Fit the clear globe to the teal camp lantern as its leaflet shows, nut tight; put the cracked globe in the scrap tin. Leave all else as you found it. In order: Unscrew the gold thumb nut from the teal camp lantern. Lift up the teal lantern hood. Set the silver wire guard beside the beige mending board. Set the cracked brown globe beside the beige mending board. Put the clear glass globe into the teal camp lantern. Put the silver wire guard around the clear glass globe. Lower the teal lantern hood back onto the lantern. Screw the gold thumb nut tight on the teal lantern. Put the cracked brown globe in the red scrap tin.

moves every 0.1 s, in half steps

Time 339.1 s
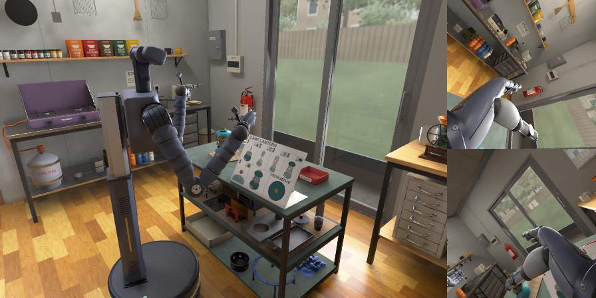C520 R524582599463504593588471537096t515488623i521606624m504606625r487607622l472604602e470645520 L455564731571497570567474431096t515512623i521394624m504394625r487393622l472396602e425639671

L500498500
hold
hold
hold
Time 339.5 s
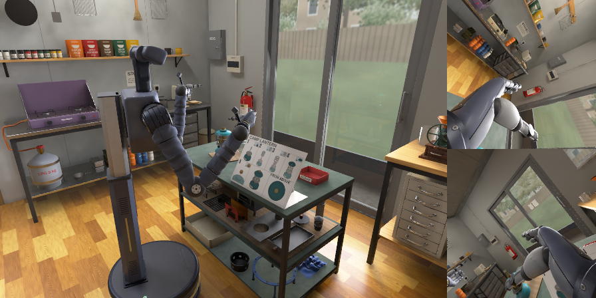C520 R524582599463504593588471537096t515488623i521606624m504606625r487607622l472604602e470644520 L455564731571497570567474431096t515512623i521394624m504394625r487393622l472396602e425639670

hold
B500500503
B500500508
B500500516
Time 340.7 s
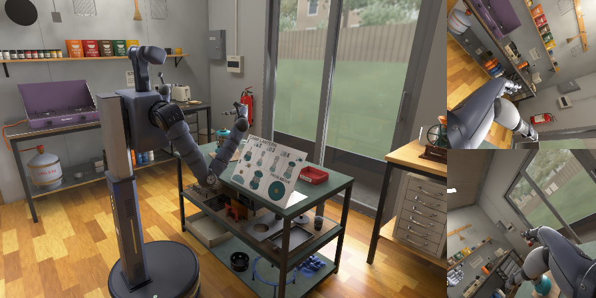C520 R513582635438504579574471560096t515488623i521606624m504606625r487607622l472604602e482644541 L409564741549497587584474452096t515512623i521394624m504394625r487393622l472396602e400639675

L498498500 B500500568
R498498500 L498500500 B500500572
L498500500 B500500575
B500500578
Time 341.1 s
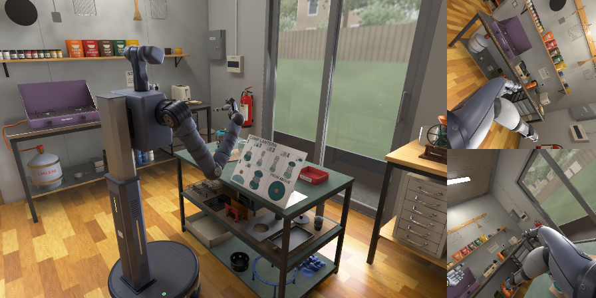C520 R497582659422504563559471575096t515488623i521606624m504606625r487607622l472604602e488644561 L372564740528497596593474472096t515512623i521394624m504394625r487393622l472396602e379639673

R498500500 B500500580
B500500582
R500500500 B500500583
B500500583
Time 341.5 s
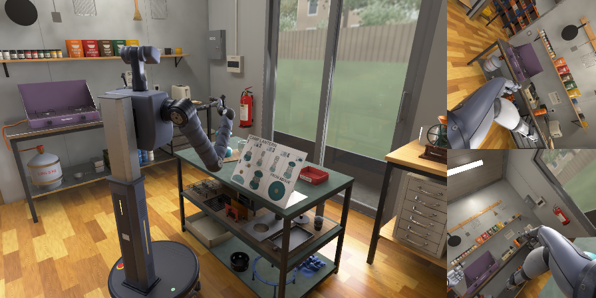C520 R473582682409504541538471588096t515488623i521606624m504606625r487607622l472604602e489644584 L332564729503497600597474496096t515512623i521394624m504394625r487393622l472396602e355639666

B500500583
B500500583
B500500581
B500500579
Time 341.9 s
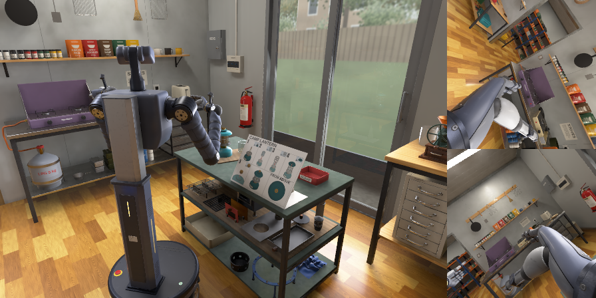C520 R445582698402504517515471594096t515488623i521606624m504606625r487607622l472604602e484644607 L296564708478497598595474520096t515512623i521394624m504394625r487393622l472396602e335639653

B500500576
B500500573
B500500570
B500500566
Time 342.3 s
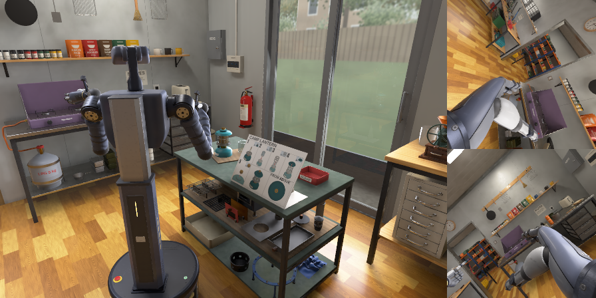C520 R417582706400504495494471595096t515488623i521606624m504606625r487607622l472604602e475644626 L270564683457497590588474541096t515512623i521394624m504394625r487393622l472396602e319639637

B500500561
B500500555
B500500550
B500500544
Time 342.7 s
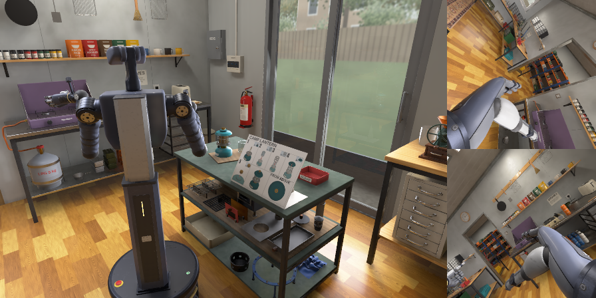C520 R395582707402504479479471593096t515488623i521606624m504606625r487607622l472604602e466644639 L254564661443497582580474555096t515512623i521394624m504394625r487393622l472396602e310639623

R502500500 L502500500 B500500538
L502500502 B500500532
B500500525
R502500500 B500500518
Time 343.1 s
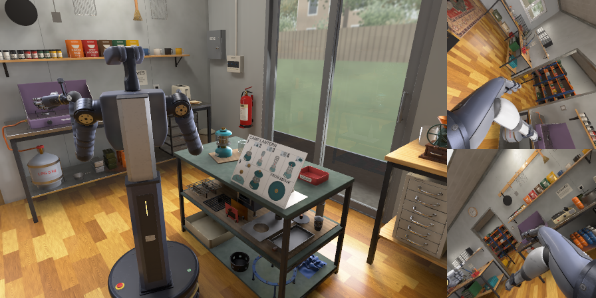C520 R384582707405504470470471591096t515488623i521606624m504606625r487607622l472604602e459644646 L247564648436497576575474562096t515512623i521394624m504394625r487393622l472396602e306639614

R504500500 L502498502 B500500511
hold
B505500500
B515500498
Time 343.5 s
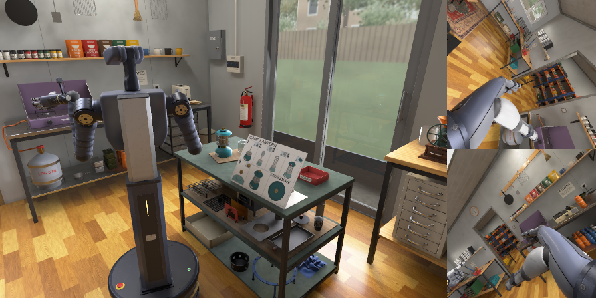C520 R382581707405504469469470590096t515488623i521606624m504606625r487607622l472604602e458644648 L247564646435496576574474562096t515512623i521394624m504394625r487393622l472396602e305639613

B525500498
B534500497
B543500496
B551500496
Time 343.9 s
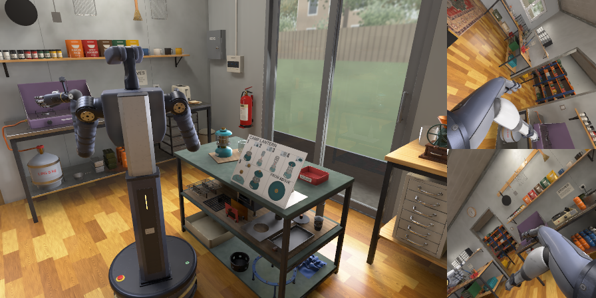C520 R378582724405504470470470591096t515488623i521606624m504606625r487607622l472604602e454644661 L242564664435497576574474562096t515512623i521394624m504394625r487393622l472396602e301639628

R500500502 B557500495
B562500494
B565500494
B567500494
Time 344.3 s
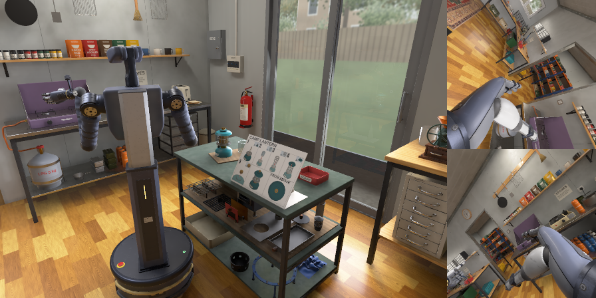C520 R372582751404504471471471591096t515488623i521606624m504606625r487607622l472604602e447644686 L235564693436497577575474561096t515512623i521394624m504394625r487393622l472396602e294639655

B567499494
B565500495
B562500497
B557500496
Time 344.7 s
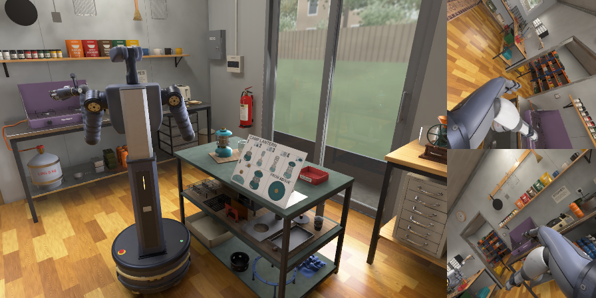C520 R367582778404504472473471592096t515488623i521606624m504606625r487607622l472604602e441644713 L229564723438497578576474560096t515512623i521394624m504394625r487393622l472396602e286639684

B550500495
B543500496
L502498494 B534500497
B525500498
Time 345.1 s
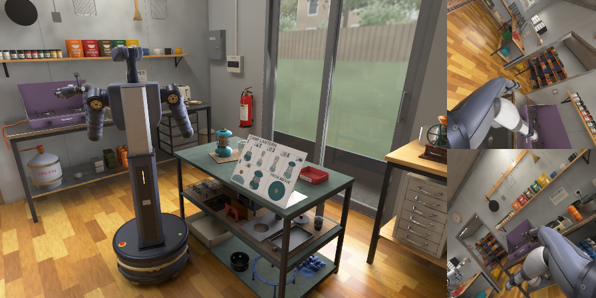C520 R363582795404504473473471592096t515488623i521606624m504606625r487607622l472604602e436644730 L225564741438497579577475559096t515512623i521394624m504394625r487393622l472396602e282639703

B515500499
B505500499
B500500495
B499500487
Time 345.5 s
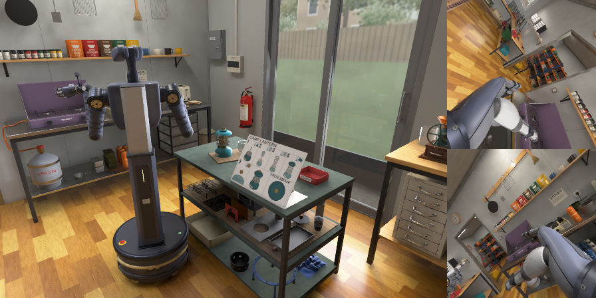C520 R364582797403504475475470592096t515488623i521606624m504606625r487607622l472604602e436644734 L225564745439497579577474558096t515512623i521394624m504394625r487393622l472396602e281639708

B500500478
R502502504 L502502506 B500500469
B500500461
B500500454
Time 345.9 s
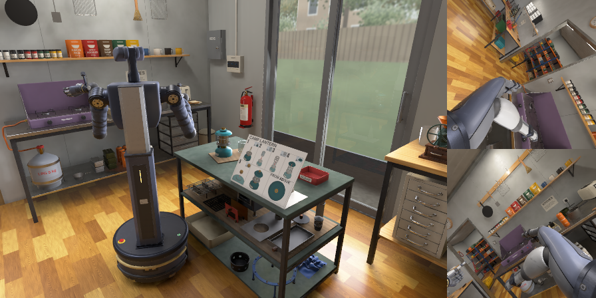C520 R378582797401504485484471594096t515488623i521606624m504606625r487607622l472604602e442644727 L234564760448497585583474550096t515512623i521394624m504394625r487393622l472396602e285639715

L502498498 B500500447
R502500498 L502498500 B500500441
B500500435
R502500500 B500500430
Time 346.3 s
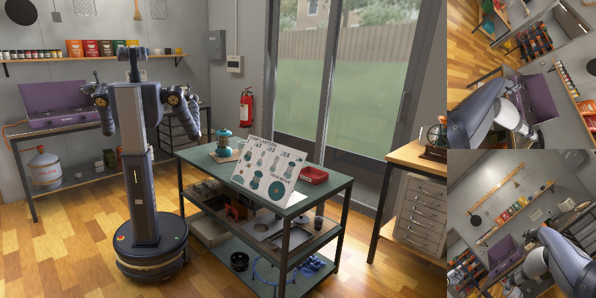C520 R402582793400504503502471596096t515488623i521606624m504606625r487607622l472604602e451644713 L254564784465497594591474533096t515512623i521394624m504394625r487393622l472396602e295639730

B500500426
B500500423
L502500500 B500500421
R502500500 B500500419
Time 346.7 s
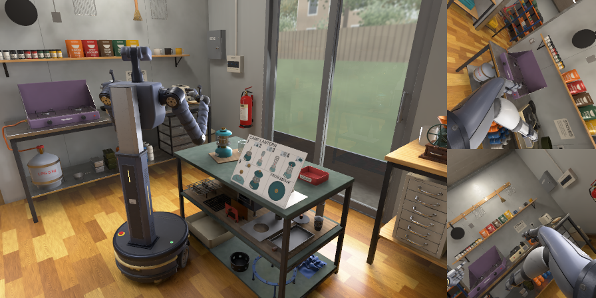C520 R431582782404504527525471592096t515488623i521606624m504606625r487607622l472604602e460644693 L285564808488497599596474511096t515512623i521394624m504394625r487393622l472396602e312639746

B500500418
B500500419
B500500420
B500500422
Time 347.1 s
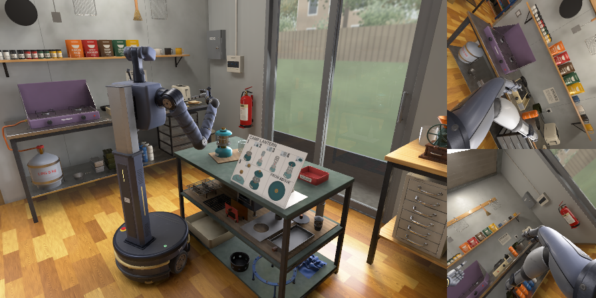C520 R458582763413504550547471583096t515488623i521606624m504606625r487607622l472604602e464644670 L322564824513497599596474487096t515512623i521394624m504394625r487393622l472396602e333639757

B500500426
B500500430
B500500435
B500500440
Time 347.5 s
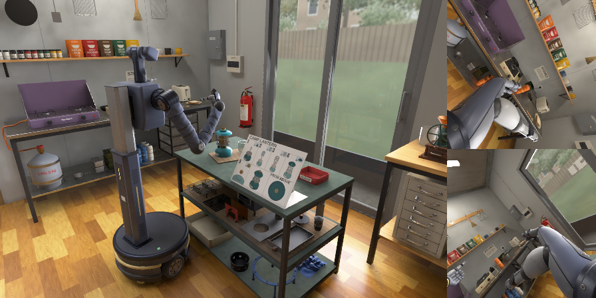C520 R476582743426504567563471572096t515488623i521606624m504606625r487607622l472604602e462644650 L356564831533497594591474467096t515512623i521394624m504394625r487393622l472396602e354639763

L496500500 B500500447
R498500502 B500500453
B500500461
R498498502 B501500469
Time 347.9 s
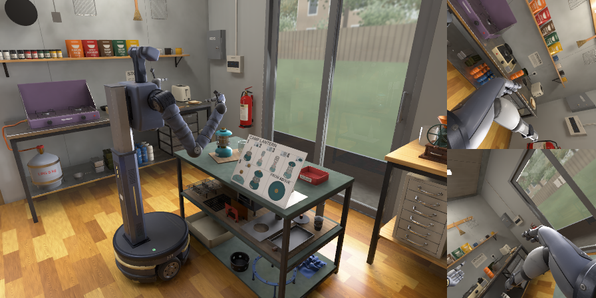C520 R485582728436504576572471563096t515488623i521606624m504606625r487607622l472604602e458644637 L378564831546497589586474455096t515512623i521394624m504394625r487393622l472396602e368639765

L498500500 B501500477
R498500502 B500500485
R498500502 L496500500
hold
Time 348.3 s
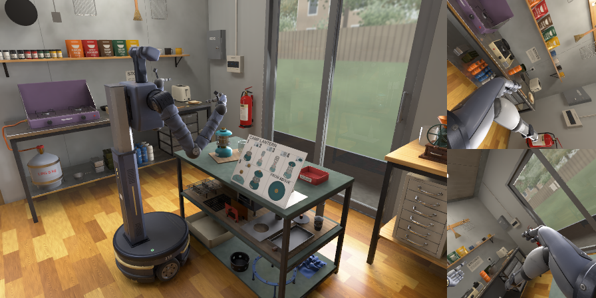C520 R487582724438504579575471560096t515488623i521606624m504606625r487607622l472604602e457644633 L384564831549497587584474452096t515512623i521394624m504394625r487393622l472396602e373639765

hold
hold
hold
hold
hold
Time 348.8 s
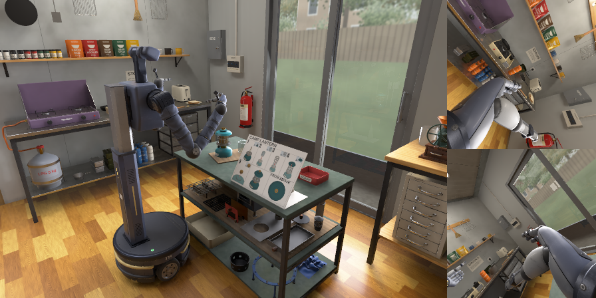C520 R487582724438504579574471560096t515488623i521606624m504606625r487607622l472604602e457644633 L384564831549497587584474452096t515512623i521394624m504394625r487393622l472396602e372639765

hold
R498498500
R498494500502498504500
R494486502504494510500e506496498
R490480502506492516500e510494494
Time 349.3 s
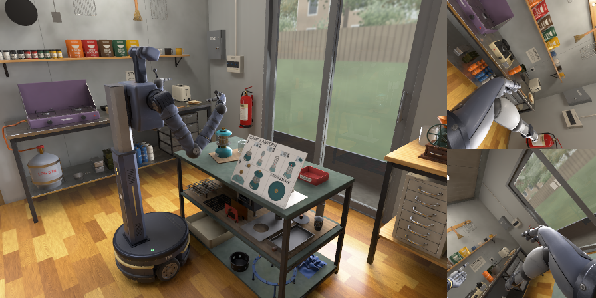C520 R486580724437500577574472561096t515488623i521606624m504606625r487607622l472604602e458644633 L384564831549497587584474452096t515512623i521394624m504394625r487393622l472396602e372639765

R488474502508488522500e512494494
R486466500507486528500e514492496
R484462500507482534500e516490494
R482458500509478540500e518490492
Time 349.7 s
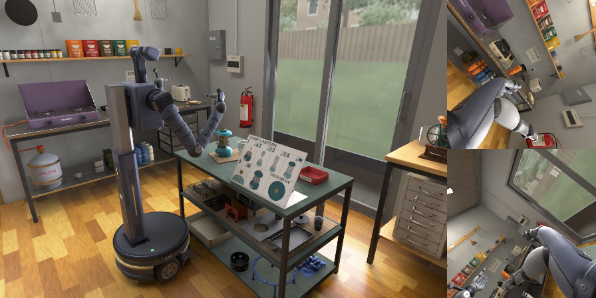C520 R483572724430483570572484568096t515488623i521606624m504606625r487607622l472604602e461642632 L384564831549497587584474452096t515512623i521394624m504394625r487393622l472396602e372639765

R484454498509476546500e520488492
R486452498507472552500e522486492
R488450498507468558500e524482490
R494450498505464564500e526480488
